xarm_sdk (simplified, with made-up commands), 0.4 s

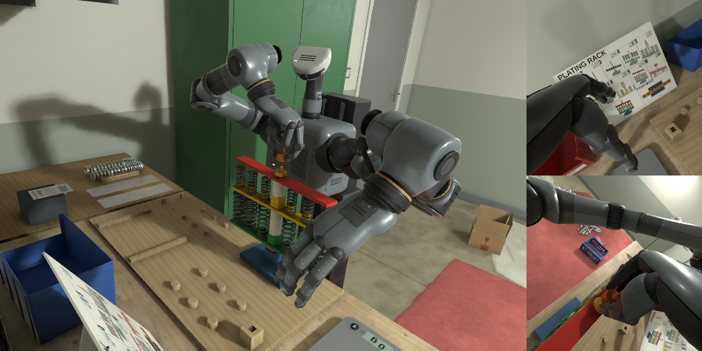R 375 238 1234, 0 0 -100, -38 92 0, 19, tips 17 26 124, 25 62 125, 6 62 124, -14 42 56. L 560 533 1173, 0 -26 -97, -100 1 0, 96, tips 17 13 122, 29 -106 123, 6 -107 125, -18 -107 121. Camera 898 810 1486, -59 -72 -38, -79 61 6
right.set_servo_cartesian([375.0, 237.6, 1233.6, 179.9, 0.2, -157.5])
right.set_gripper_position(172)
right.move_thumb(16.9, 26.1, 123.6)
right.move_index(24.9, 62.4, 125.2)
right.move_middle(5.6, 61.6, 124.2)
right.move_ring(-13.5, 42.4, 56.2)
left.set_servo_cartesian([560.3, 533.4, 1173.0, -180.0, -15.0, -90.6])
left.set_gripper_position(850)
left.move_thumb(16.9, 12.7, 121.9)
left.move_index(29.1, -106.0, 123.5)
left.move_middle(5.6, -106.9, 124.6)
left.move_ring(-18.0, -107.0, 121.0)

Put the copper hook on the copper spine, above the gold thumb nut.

right.set_servo_cartesian([376.5, 237.7, 1224.6, 179.8, 0.7, -158.3])
right.set_gripper_position(41)
right.move_thumb(19.1, 45.8, 117.7)
right.move_index(23.9, 50.3, 121.2)
right.move_middle(5.6, 54.0, 121.2)
right.move_ring(-13.4, 42.1, 56.9)
left.set_servo_cartesian([560.3, 533.0, 1173.3, -180.0, -15.0, -90.6])
